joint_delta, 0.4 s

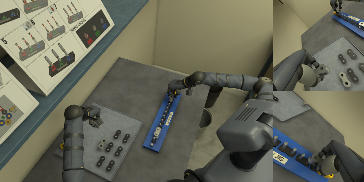R joints 79 53 -86 101 72 -47 16, 591 -185 69, 6 3 -100, 81 58 6, 0, tips 16 38 124, 16 57 125, 7 45 63, -10 43 56, -22 42 51. L joints 69 58 -52 88 94 -76 -26, 580 301 163, 0 0 -100, -62 78 0, 2, tips 15 -32 124, 17 -52 125, 6 -45 63, -10 -43 56, -22 -42 51. Torso joints 678. Base. Camera -40 450 1056, 58 -35 -74, -51 -86 1

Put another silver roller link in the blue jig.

R488499497497489511502501t501507498i501491497m500500500r500499500l500500500 L500500500501500500500498t501492498i501508497m500500500r500500500l500500500 B500500500
